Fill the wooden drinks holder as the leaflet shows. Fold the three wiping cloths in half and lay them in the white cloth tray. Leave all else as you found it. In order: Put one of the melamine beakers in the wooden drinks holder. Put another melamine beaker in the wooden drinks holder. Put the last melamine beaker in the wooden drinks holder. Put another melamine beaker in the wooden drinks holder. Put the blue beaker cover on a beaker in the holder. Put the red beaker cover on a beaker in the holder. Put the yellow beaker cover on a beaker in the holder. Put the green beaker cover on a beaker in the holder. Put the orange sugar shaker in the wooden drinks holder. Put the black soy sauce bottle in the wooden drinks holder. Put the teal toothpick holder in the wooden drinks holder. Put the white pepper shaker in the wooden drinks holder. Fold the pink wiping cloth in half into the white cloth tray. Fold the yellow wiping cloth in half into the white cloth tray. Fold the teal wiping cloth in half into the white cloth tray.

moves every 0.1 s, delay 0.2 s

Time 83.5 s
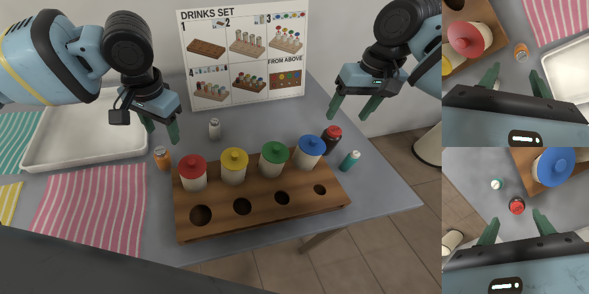C551 R576590345500600499400500503070e605546275 L462595330501600501411500546062e390549302 E512552

R500507500 L500509500
R500503499
hold
hold
R500503500500500500497 L500503500
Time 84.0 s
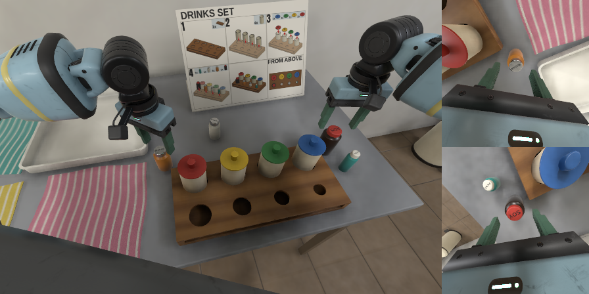C551 R575596345500600500400500503070e605548275 L460601330501600500411500545062e388551301 E512552

R500508500 L500507500500500500496
R501515500 L500513500
R501519500501500500496 L500518500500500501500
R500522500 L499520500e501505500
R500521500 L499519499
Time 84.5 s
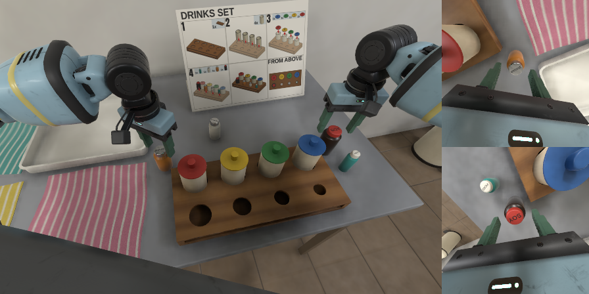C551 R575603345500600500400500503063e605550274 L460607329500600500411500545058e389553301 E512552

R501516500 L499514499
R500510500 L499509499500500500497
R500505500 L500504500
hold
hold
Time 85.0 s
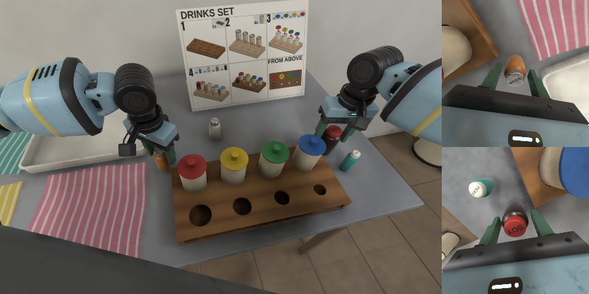C551 R575609345500600500400500503063e605554274 L459612329500600500411500545055e389555301 E512552

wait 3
R500500500500499500496 L500500500500500500496
hold
R500500500500500500500 L500500500500500500496
R500500500500500500496
L500500500500500500496
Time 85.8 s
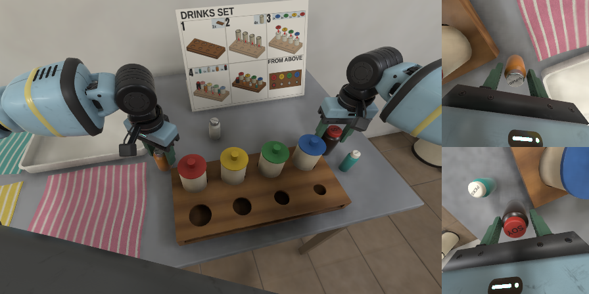C551 R575609345500600500400500503055e605554274 L459612329500600500411500545048e389555301 E512552

R500500500500500500496
L500500500500500500496
R500500500500500500496
L500500500500500500496
R500500500500500500496
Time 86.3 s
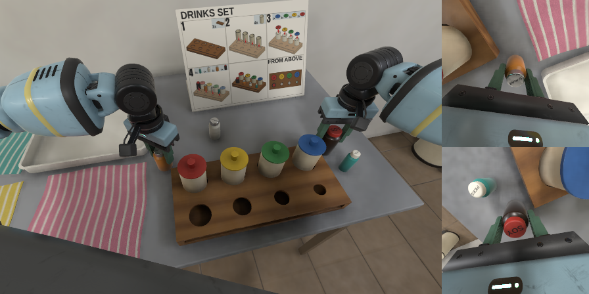C551 R575609345500600500400500503047e605554274 L459612329500600500411500545040e389555301 E512552

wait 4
L500494500
L500486500
L500473500
L500463500
L500458500499500500500
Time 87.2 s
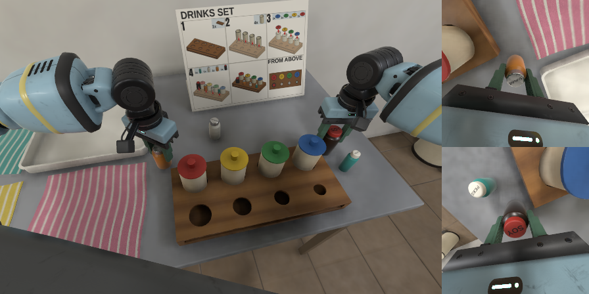C551 R575609345500600500400500503047e605554274 L459606329500600500411499545040e388552301 E512552

L500456500e501479503
L502457499
L505460497500499499500
L512471492
L521481487500499500500
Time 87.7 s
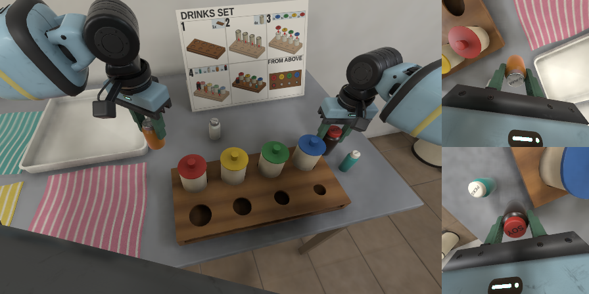C551 R575610345500600500400500503047e605554274 L460584329500600500411500545040e390543303 E512552

L530491481
L535497477500498500500
L537500475e528496513
L537500475500498500500e531495513
L537500476500498500500e533496512
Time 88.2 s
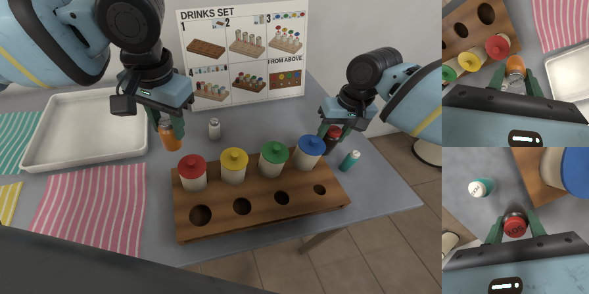C551 R575610346500600500400500503047e605555274 L478579317500600500409500542040e402540310 E512552

L537500476499498500500
L538499476
L537500475500498499500
L536500475500498499500
L535502477500498500500
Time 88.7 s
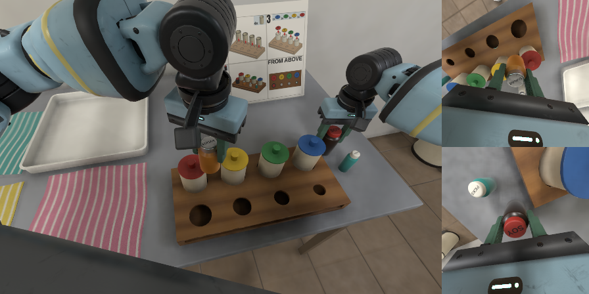C551 R575610346500600500400500503047e605554274 L497579305500600500408500539040e423539315 E512552

L529510481
L522518486
L512527493
L504534498e500516500
L500534501
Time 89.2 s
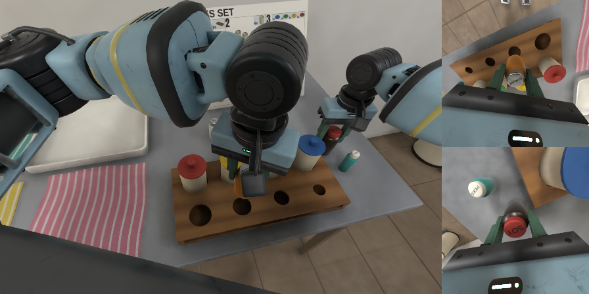C551 R575610346500600500400500503047e605554274 L510586296499600500407500537040e438543316 E512552

L499529502
L499521502
L499513501
L500505501
L500501500
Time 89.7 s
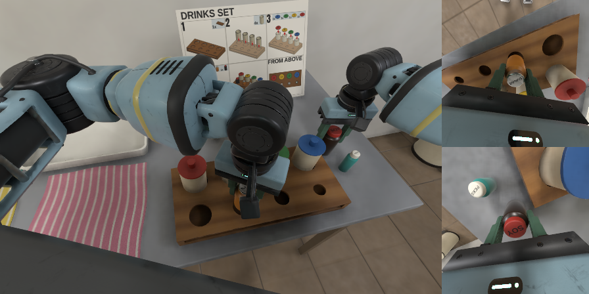C551 R575610345500600500400500503047e605554274 L510600296500600499407500537040e436550315 E512552

hold
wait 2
L500502500
L500504500
L499506500501499500500
L499506500
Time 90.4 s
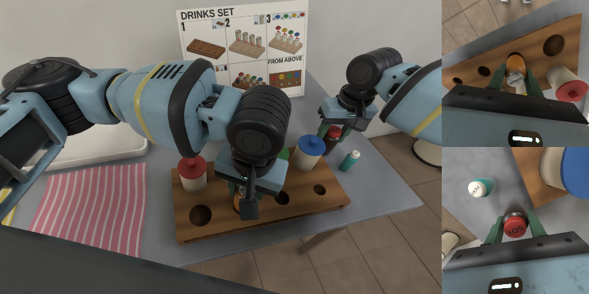C551 R575610345500600500400500503047e605554274 L510601297500600500407500537040e436550315 E512552

L500505500
L500505500
L500499500
hold
hold
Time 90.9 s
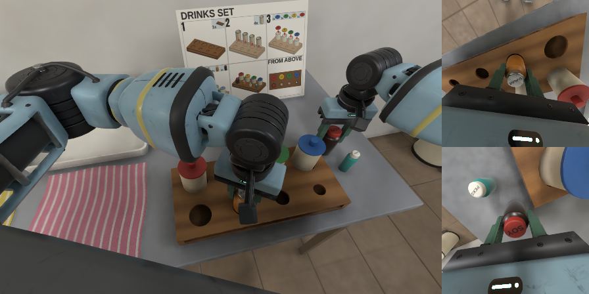C551 R575610346500600500400500503047e605554274 L510604296500600500407500536040e436552315 E512552

L500500500
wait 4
L501500499
L501502499499500500500
L500505499
L499506500
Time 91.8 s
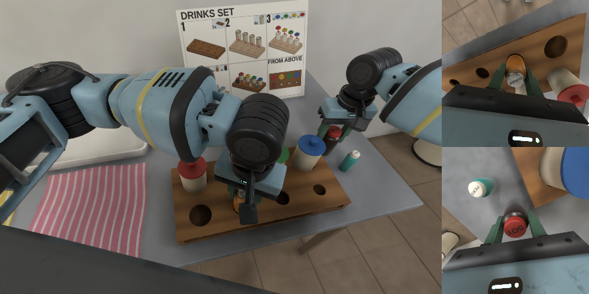C551 R575610346500600500400500503047e605554274 L510603296500600500407500536040e436552315 E512552

L500505500
L500505500
L500506500
L500506500
L500505500
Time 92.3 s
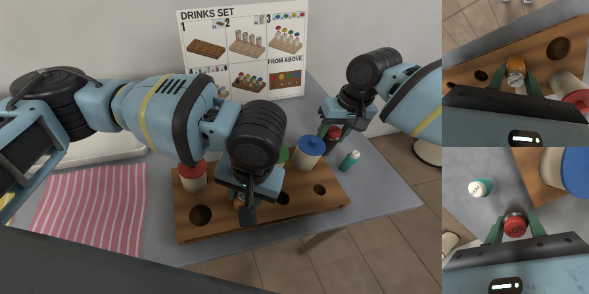C551 R575610345500600500400500503047e605554274 L510607296500600500407500536040e436554315 E512552

L500505500
L500505500
L500505500
L500505500
L500500500
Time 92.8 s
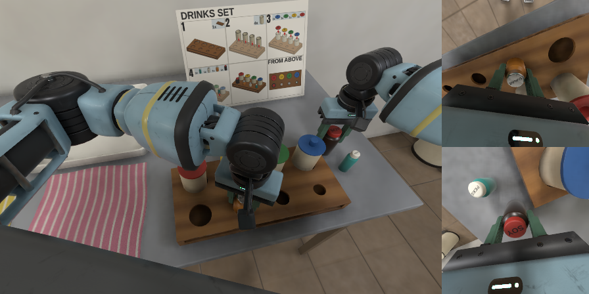C551 R575610346500600500400500503047e605554274 L510609296500600500407500536040e436555315 E512552

hold
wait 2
L500500500500500500506
hold
L500500500500500500516
hold
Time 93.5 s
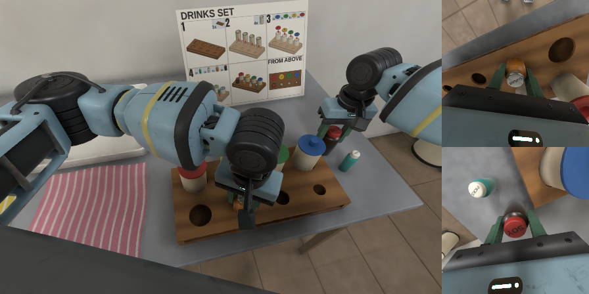C551 R575610345500600500400500502047e605554274 L510609296500600500407500536040e436555315 E512552

hold
hold
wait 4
R500493500 L500494500
R500485500 L500486500
R500473500 L500475500
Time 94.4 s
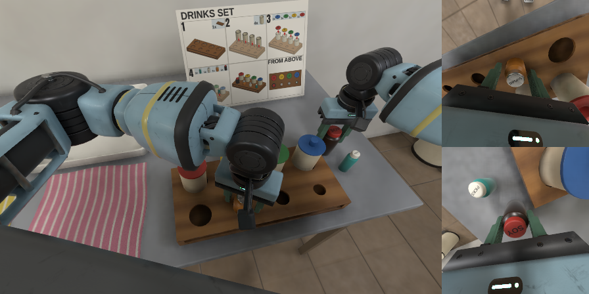C551 R575609345500600500400500502047e605554274 L510608296500600500407500536056e436555315 E512552

R500462500 L499466500
R500456501 L499462501
R500456500 L499464504
R499457499e499477502 L497473514
R496460497e499478501 L493483525
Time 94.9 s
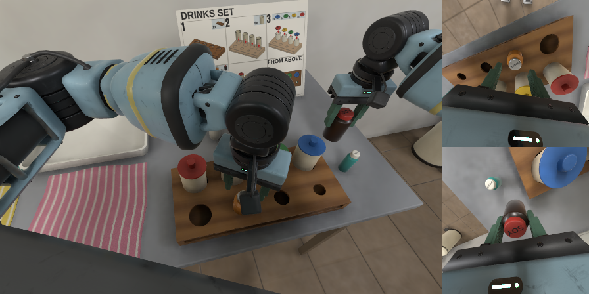C551 R575587345500600500400500502047e605546275 L510589298500600500407500537056e436546316 E512552

R486470492499499500500 L490493534
R476482487499498500500 L489498539
R469492482500497500500 L489500541e486496499
R464497478500497500500 L489500541501501500500
R462500476500497500500e499493501 L490500541
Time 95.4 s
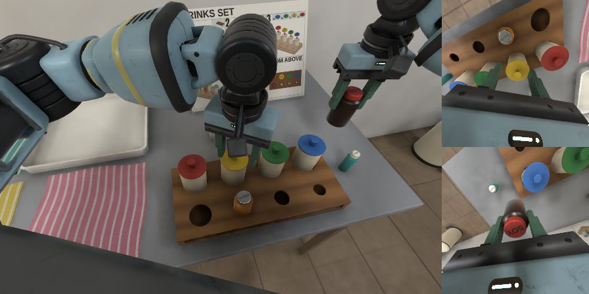C551 R566576340500600500400500500047e605539275 L505587315500600499407500537056e430543316 E512552

R462501476499497500500e497492502 L489502541
R462499476499497501500e494496504 L489500541
R461498477500496501500 L489499541
R462500477500496500500 L489501540
R462499477500497500500 L489501540e503495500
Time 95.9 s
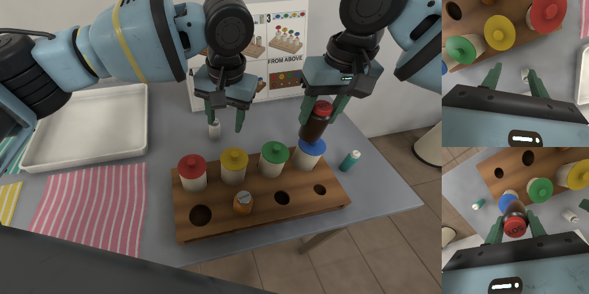C551 R543575325500600500400500493047e602536277 L499586340500600500407500537056e427542316 E512552

R462499476500497500500 L490504537
R462499476500497500500 L491509532
R462500477499497501500 L495521522
R462499477499497501500 L497529512
R462499476500496500500 L499530504
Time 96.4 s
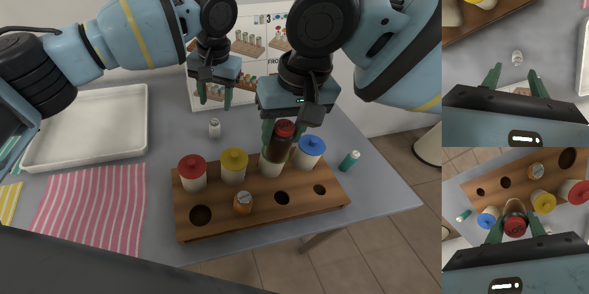C551 R524575314500600500401500488047e592537282 L494592356500600500407500537056e430543316 E512552

R462499477500496500500 L500524501
R462499477500497500500 L500515500
R462499477500497500500e470496508 L500507500
R462500477500497500500e468495507
R464501477500497501500e471496505
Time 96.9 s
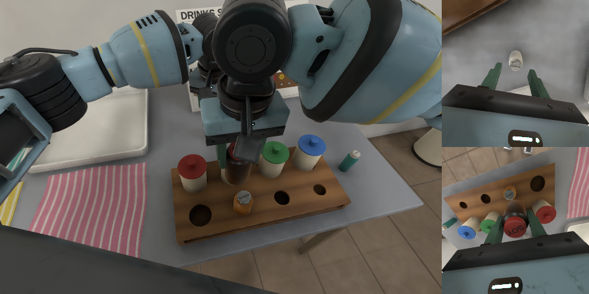C551 R500575300501600500402501481047e577536287 L494602357500600500407500537056e430549315 E512552

R470508481500497501500
R478517486
R487528492500499500500
R495533498500499500500
R499533501
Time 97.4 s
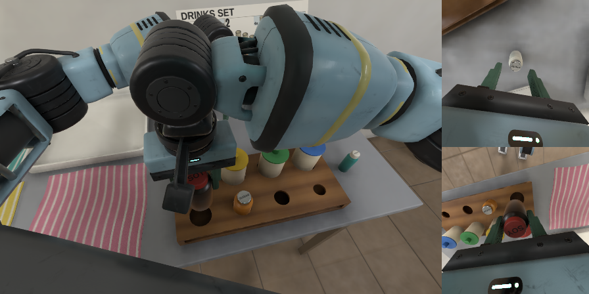C551 R488583292500600500403500477047e565539289 L494603357500600500407500537056e430549316 E512552

R500529502
R500521502
R500513501
R500506500
hold
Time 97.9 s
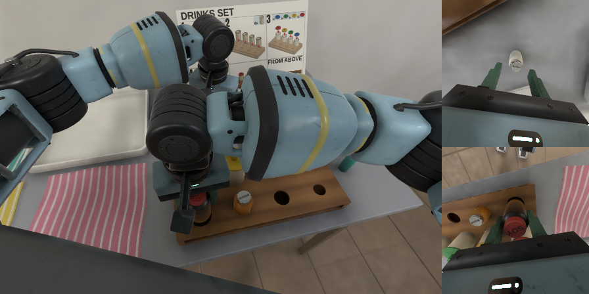C551 R488597293500600500403500477047e565547289 L494603357500600500407500537056e430549315 E512552

R500499500
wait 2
R500502500
R500504500
R500505500
R500505500
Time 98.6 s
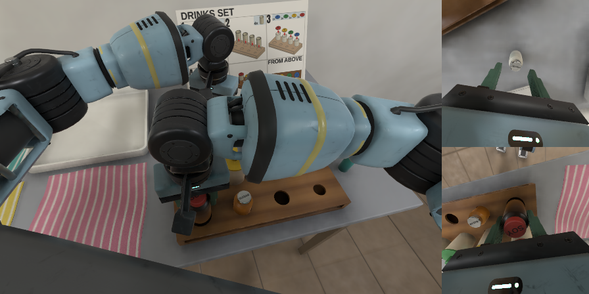C551 R488598293500600500403500477047e565548289 L494603357500600500407500537056e430549316 E512552

R500506500
R500505500
R500505499
R500505499
R500505500
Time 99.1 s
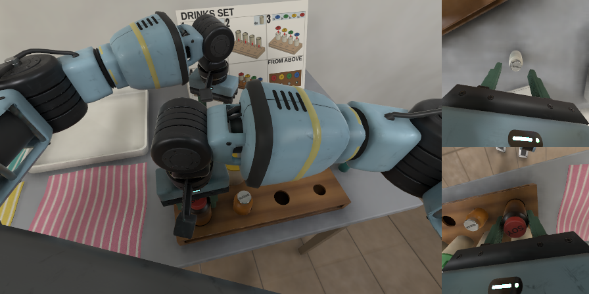C551 R488601293500600500403500477047e565549289 L494603357500600500407500537056e430549315 E512552

R500505500
R500505500
R500505500
R500505500
R500505500
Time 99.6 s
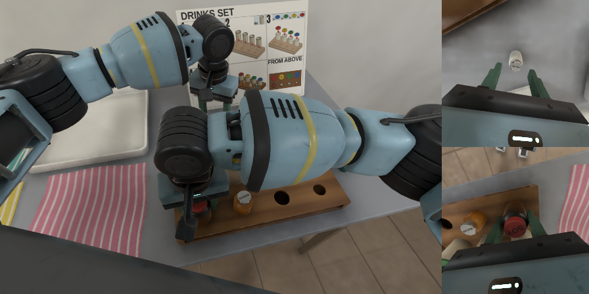C551 R488605293500600500403500477047e565551289 L494603357500600500407500537056e430549315 E512552

R500505500
R500505500
R500505500
R500499500
hold
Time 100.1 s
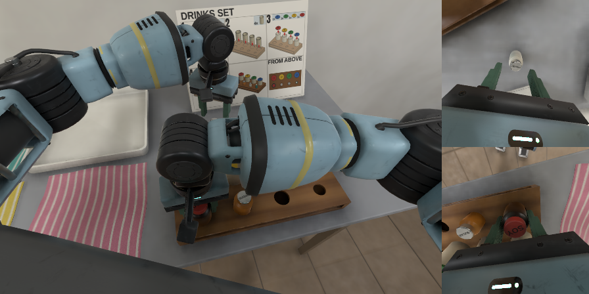C551 R488607293500600500403500477047e565552289 L494603357500600500407500537056e430549316 E512552

hold
R500500500
hold
hold
R500500500500500500516
hold
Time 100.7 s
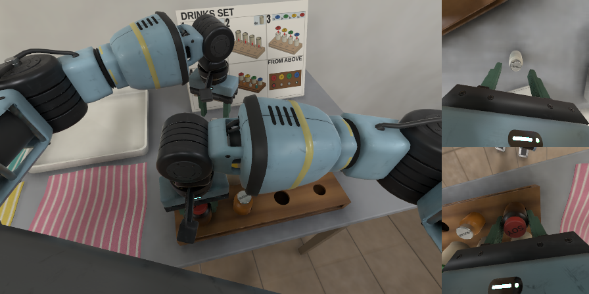C551 R488607293500600500403500477047e565552289 L494603357500600500407500537056e430549316 E512552

hold
hold
hold
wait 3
R500493500
R500485500 L500501500500500500497
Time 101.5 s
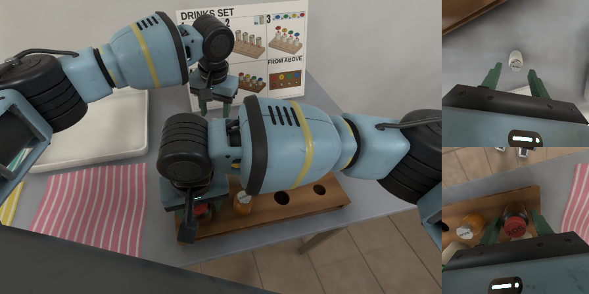C551 R488607293500600500403500477063e565552289 L494603357500600500407500537056e430549316 E512552

R500473500 L500502500
R501464501 L500504500
R506463503499501500500 L500504500
R514469505499502500497 L500504499
R525481509500503500500 L500503499
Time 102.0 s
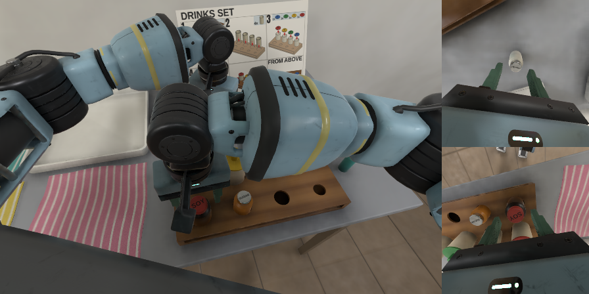C551 R489592293500600500403500478063e566545289 L494604357500600500407500537053e430550315 E512552

R535492514500505500500 L500504500
R541498515500505500500e538497492 L500504500
R543500516500505499500 L500504500
R543500516500506499500 L500503500
R543501516500506500496 L499504500
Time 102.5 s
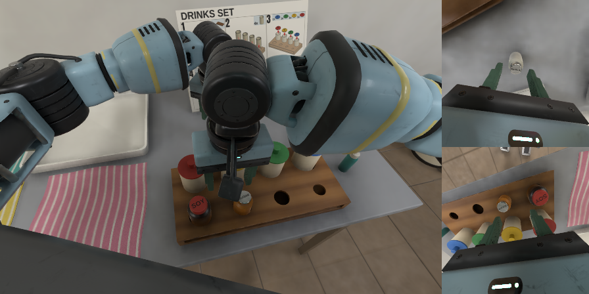C551 R510587301500600500401500487060e583542286 L494606357500600500407500537053e430551315 E512552

R543501517500506500500 L500503500
R543501516500506500500 L500503500500500500497
R543500516500505500500 L500504500
R544500516500505499500 L500504500
R544500517500506499500e524496484 L500503500
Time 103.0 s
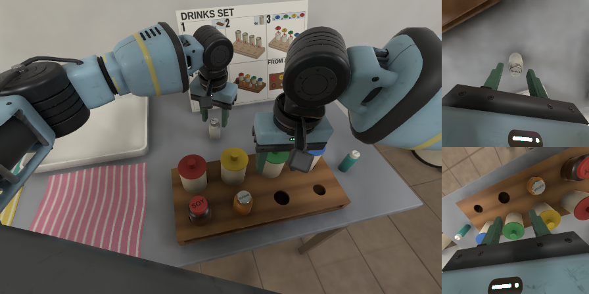C551 R532587309499600500400499496056e601544278 L494608357500600500407500537050e430552315 E512552

R543500517500506500496e522496484 L500503500
R543500516500506500500e522498483 L500504499
R543501516500505500497 L500504499
R543500516500505499500 L499504500
R542500516500506499500 L500503500
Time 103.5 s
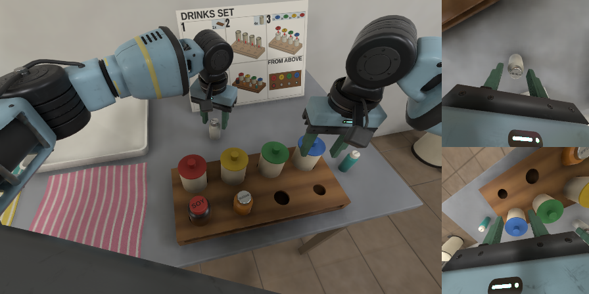C551 R558587319500600500400500508050e614543268 L494610357500600500407500537050e430553315 E512552

R542501516500506500500 L500504500
R543502516500506500500 L500504500
R539505515500505499500 L500504500
R532511512500504499497 L500503500
R520523507e504506495 L500503500
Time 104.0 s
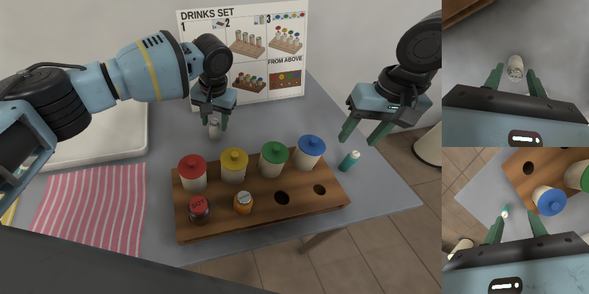C551 R579588327500600499402500518050e619543263 L494612357500600500407500537050e430554315 E512552

R510531504501501500500 L500503499
R503527501 L500503499
R500518500
R500509500
hold
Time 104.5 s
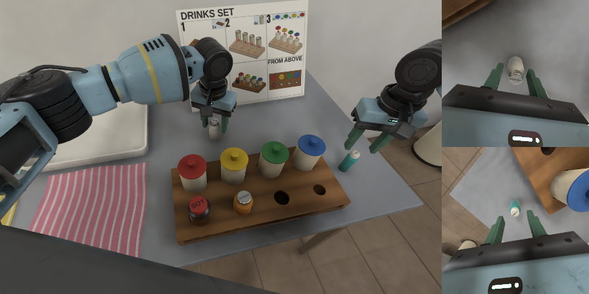C551 R585600329500600500402500520047e620548261 L494613357500600500407500537050e430555315 E512552

hold
R500503500
R499507500500500500497
R499512499
R500516499
R501518500
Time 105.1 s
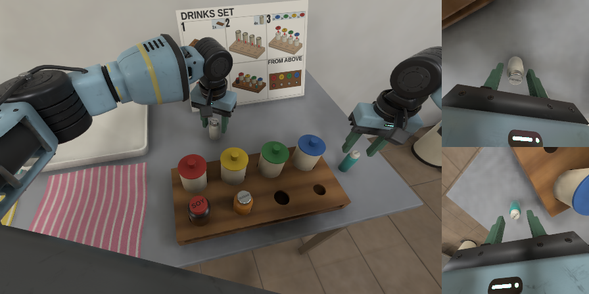C551 R584603329500600500402500520044e620550261 L494613357500600500407500537050e430555315 E512552

R500518500500501500500
R500514500
R500508500500500500497
R500504500
hold
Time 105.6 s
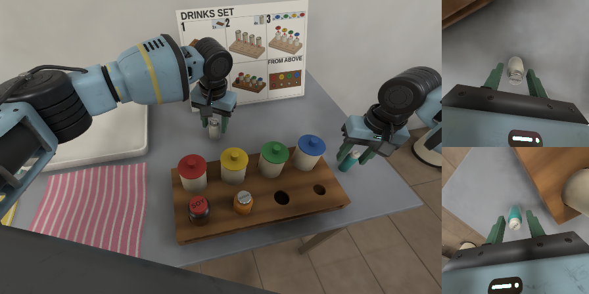C551 R585612329500600500402500521044e620554260 L494613357500600500407500537050e430555315 E512552

hold
hold
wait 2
R500500500500500500496 L500500500500500500496
hold
R500500500500500500496 L500500500500500500496
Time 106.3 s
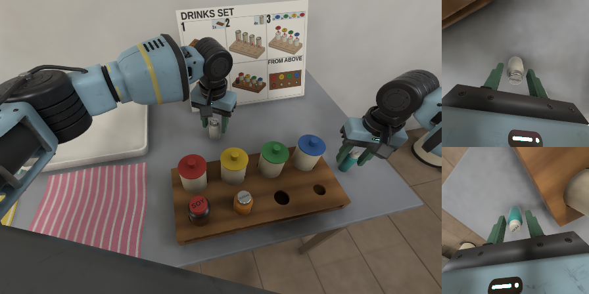C551 R585612329500600500402500521037e620554260 L494613357500600500407500537046e430555315 E512552

hold
R500500500500500500496 L500500500500500500496
hold
R500500500500500500496 L500500500500500500496
hold
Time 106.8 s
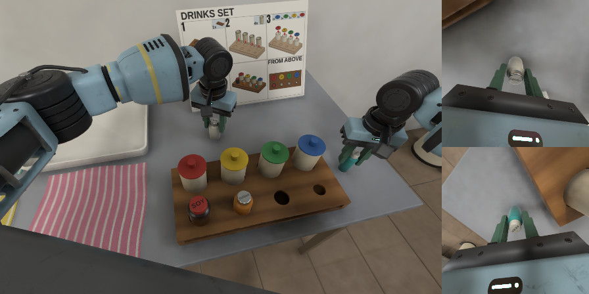C551 R585612329500600500402500521026e620554260 L494613357500600500407500537034e430555315 E512552

R500500500500500500496 L500500500500500500496
hold
R500500500500500500496 L500500500500500500496
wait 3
L500493500
L500485500
L500472500
L500461500
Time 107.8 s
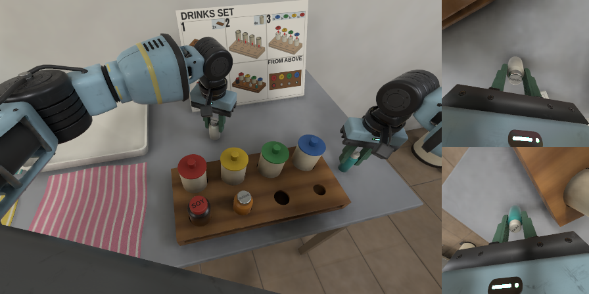C551 R585612329500600500402500521026e620554260 L494610357500600500407500537033e429553315 E512552

L500455500e501474503
L500454499
L502456497500500501500
L506462492
L513474483
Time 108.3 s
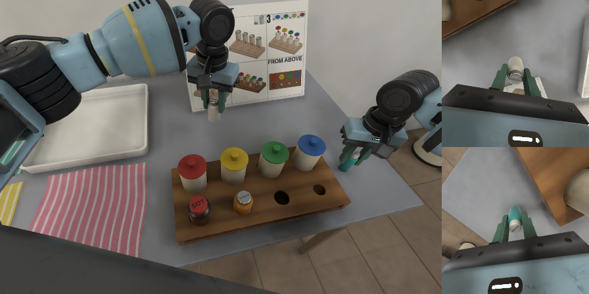C551 R585612329500600500402500521026e620554260 L494589357500600500407500537033e430541316 E512552

L519486474499501500500
L524494466499502500500
L527498463
L528501462500502500500e514499500
L527501462e514498499
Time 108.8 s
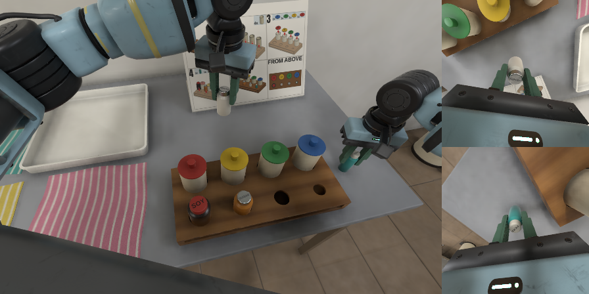C551 R585612329500600500402500521026e620554260 L503579344500600500408500539033e435539316 E512552

L527500461500502500500e518499499
L528500461
L528501462499501500500
L528500462499502500500
L527501461500502500500
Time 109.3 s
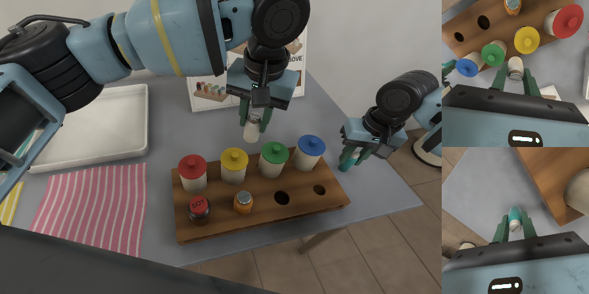C551 R585612329500600500402500521026e620554261 L518579323499600500409499541033e445538315 E512552

L526501462500502499500
L523507468
L518516475500501500500e518505495
L511527485e510511497
L504534495e502517499
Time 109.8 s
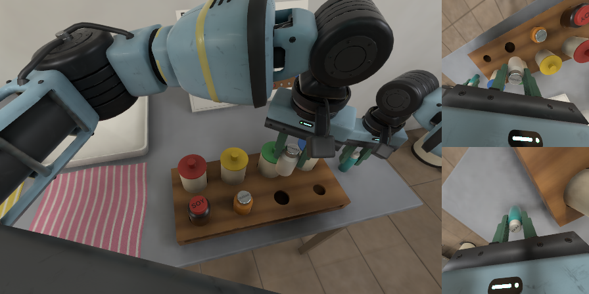C551 R585612329500600500402500521026e620554261 L532582303500600500410500544033e459540313 E512552

L501535500
L499531503
L499523502
L500514501
L500506501
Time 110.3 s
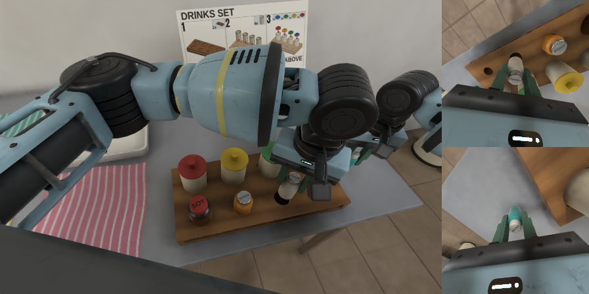C551 R585612329500600500402500521026e620554260 L534599301499600500410499545033e459549312 E512552

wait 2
L500500500
hold
L500502500
L500505500
L500506500500500499500
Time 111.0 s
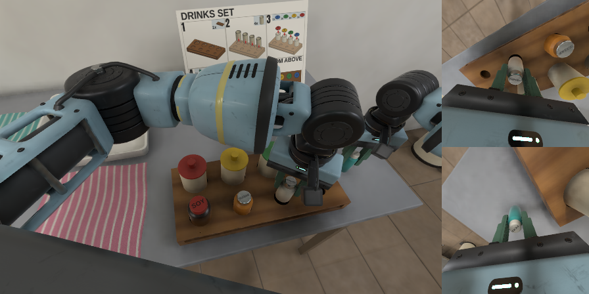C551 R585612329500600500402500521026e620554260 L534601301499600500410499545033e459550312 E512552

L500506500
L500505500
L500505500
L500505500
L500506500
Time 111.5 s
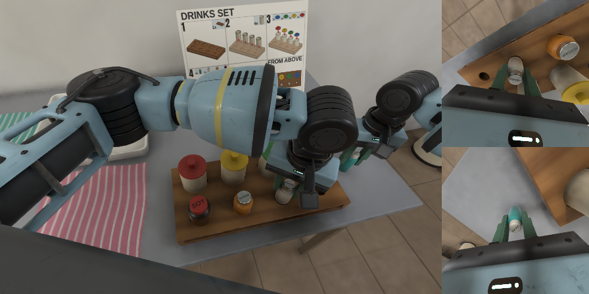C551 R585612329500600500402500521026e620554261 L534604301500600500410500545033e458552312 E512552

L500506500
L500505500
L500505500
L500506500
L500506500
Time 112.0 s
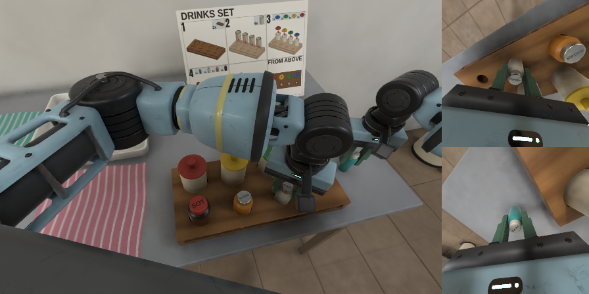C551 R585612329500600500402500521026e620554261 L534608301500600500410500545033e458554312 E512552

L500505500
L500505500
L500500500
hold
hold
